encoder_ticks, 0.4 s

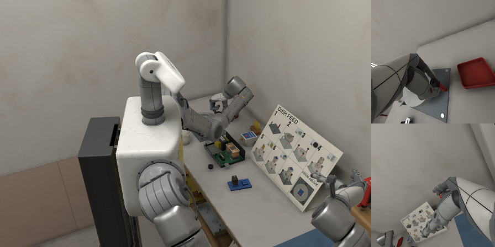R joints 29 42 -5 111 -97 57 -116, 579 -105 436, -7 97 -24, 99 4 -12, 104, tips 9 -10 133, 25 112 135, 7 113 135, -11 113 131. L joints 26 33 52 59 -37 -100 87, 338 814 92, 1 0 -100, 83 -56 1, 13, tips 15 -30 134, 16 -71 136, 7 -47 80, -11 -43 71. Torso joints 811. Base. Camera 145 -897 1165, 0 83 -55, 100 -3 -4
2381,2522,1992,3305,946,2697,733,104,9,-10,133,25,112,135,7,113,135,-11,113,131,2338,2420,2643,2718,1624,907,3043,13,15,-30,134,16,-71,136,7,-47,80,-11,-43,71,811,0,0,2048

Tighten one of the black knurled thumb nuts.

2381,2522,1992,3305,947,2697,732,104,9,-10,133,25,112,135,7,113,135,-11,113,131,2328,2414,2634,2734,1624,915,3014,0,16,-36,133,18,-61,133,7,-47,79,-11,-44,70,811,0,0,2048
